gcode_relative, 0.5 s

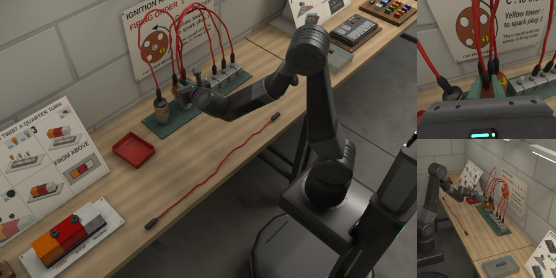R 625 154 157, 89 -24 -37, -26 -96 0, 23. Base. Camera -220 813 1118, 47 -43 -77, -70 -72 -3

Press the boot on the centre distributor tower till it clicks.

G91 G1 X1.9 Y-0.7 Z11.7 A0.0 B0.1 C-10.9 S23.2
